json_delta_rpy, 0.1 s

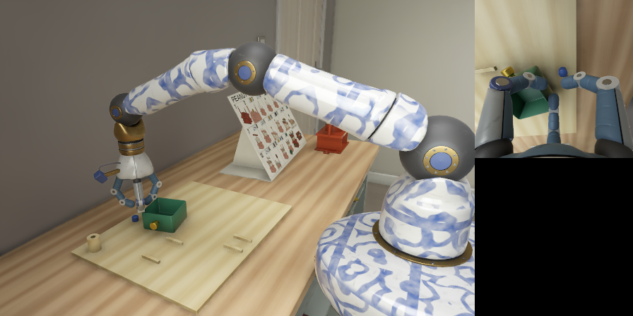R 681 63 51, -1 0 -100, 76 -65 -1, 24, tips 0 -19 131, 18 10 132, -18 10 133. Base. Camera 82 624 475, 46 -82 -35, -88 -48 -2

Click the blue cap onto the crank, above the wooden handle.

{"arm": {"position": {"x": 4.8, "y": 1.1, "z": 0.5}, "grip": 0.19}}
